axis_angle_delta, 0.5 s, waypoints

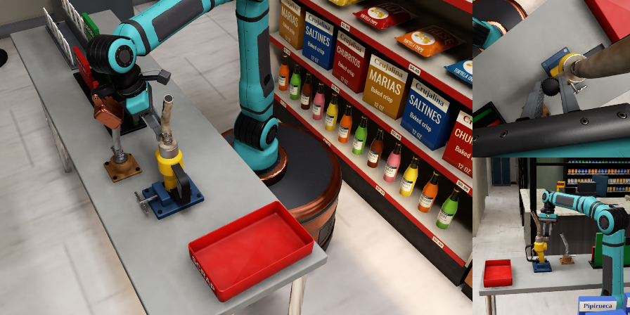R 422 413 1036, -34 1 -94, 4 100 -1, 26. Camera 415 1374 1789, -14 -72 -68, -98 20 -1

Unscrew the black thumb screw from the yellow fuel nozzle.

position: -0.3 -0.1 0.2; rotation: 0.03 0.01 -1.00 17.6; gripper: 4.1
